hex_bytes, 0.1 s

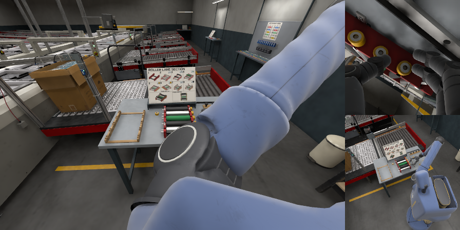R 204 597 715, -77 63 13, 23 46 -86, 40, tips 0 -33 177, 15 28 178, -15 29 178. Base. Head -74 37. Camera 654, 0 60 80, 100 0 0

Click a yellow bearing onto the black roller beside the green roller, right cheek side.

80A7C2805898820882C1D800800800800800800800800800800800800800800
